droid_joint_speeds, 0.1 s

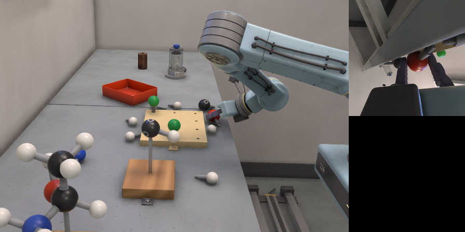R joints 2 73 -57 137 126 101 36, 420 -337 17, 71 -44 -54, 63 75 21, 38. Torso joints 482. Base. Camera 554 819 475, 0 -93 -37, -100 -1 3

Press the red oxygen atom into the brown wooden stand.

[0.00, 0.00, 0.00, 0.00, 0.00, 0.00, 0.00, 1.00, 0.000, 0.000, 0.000, 0.00]
